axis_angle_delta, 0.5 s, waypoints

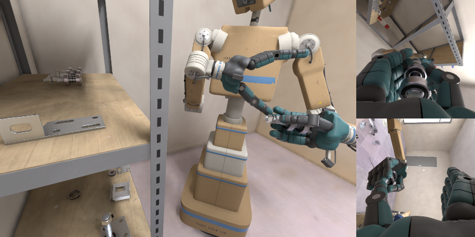R 436 80 565, -9 99 -12, -2 12 99, 156, tips 0 -97 180, 43 93 183, 14 93 183, -14 93 183, -43 93 183. L 452 124 448, 11 -99 9, 81 14 57, 17, tips 0 25 177, 43 -18 184, 14 -18 184, -14 -18 184, -43 -18 184. Camera 1021 -76 648, -88 -25 -40, -30 95 7

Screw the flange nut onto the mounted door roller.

right position: 4.4 0.4 -1.2; rotation: 0.62 -0.78 -0.08 0.4; thumb: 0.0 0.0 0.0; index: 0.0 0.0 0.0; middle: 0.0 0.0 0.0; ring: 0.0 0.0 0.0; little: 0.0 0.0 0.0
left position: -0.1 -0.1 0.1; rotation: 0.80 -0.15 -0.58 0.3; gripper: 0.2; thumb: 0.0 -1.4 -0.4; index: 0.0 0.8 -0.3; middle: 0.0 0.8 -0.3; ring: 0.0 0.7 -0.3; little: 0.0 0.8 -0.3
